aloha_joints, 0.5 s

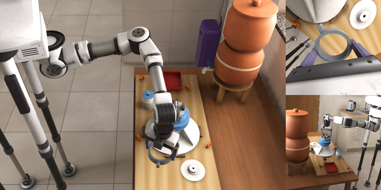R joints 1 101 97 99 80 82 -144, 573 -399 136, -1 1 -100, 71 -70 -1, 99. Torso joints 625. Camera 326 -967 1078, 20 67 -72, 96 -29 1
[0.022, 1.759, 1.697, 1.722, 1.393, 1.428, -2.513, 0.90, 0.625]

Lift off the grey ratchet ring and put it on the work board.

[0.092, 1.649, 1.827, 1.746, 1.528, 1.309, -2.550, 0.83, 0.625]
